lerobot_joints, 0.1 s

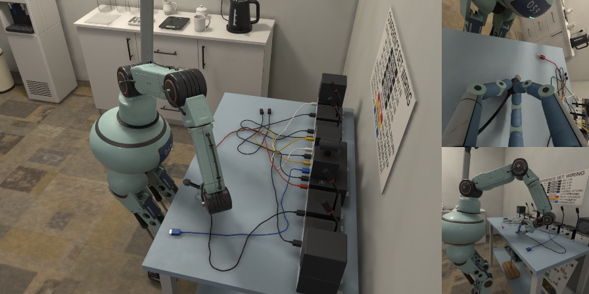R joints 42 59 86 21 85 -112, 295 -195 38, -36 74 -57, 67 63 40, 7, tips 0 -15 145, 4 2 141, -12 9 145. Torso joints 285. Base. Camera 596 -1158 1027, -20 76 -62, 97 25 0
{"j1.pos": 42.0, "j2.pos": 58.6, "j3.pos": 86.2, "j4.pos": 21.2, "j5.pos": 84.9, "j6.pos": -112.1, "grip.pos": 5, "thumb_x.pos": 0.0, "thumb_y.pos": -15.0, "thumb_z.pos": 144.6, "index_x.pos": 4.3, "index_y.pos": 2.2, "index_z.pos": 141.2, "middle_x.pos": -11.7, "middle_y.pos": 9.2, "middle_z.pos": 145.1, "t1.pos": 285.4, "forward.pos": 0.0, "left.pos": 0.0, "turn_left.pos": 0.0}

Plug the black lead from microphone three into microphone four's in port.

{"j1.pos": 44.8, "j2.pos": 57.4, "j3.pos": 84.3, "j4.pos": 27.7, "j5.pos": 87.3, "j6.pos": -107.3, "grip.pos": 0, "thumb_x.pos": 0.0, "thumb_y.pos": -13.0, "thumb_z.pos": 143.6, "index_x.pos": 8.3, "index_y.pos": 5.2, "index_z.pos": 144.2, "middle_x.pos": -8.7, "middle_y.pos": 3.2, "middle_z.pos": 143.1, "t1.pos": 285.5, "forward.pos": -0.1, "left.pos": -0.1, "turn_left.pos": 0.0}
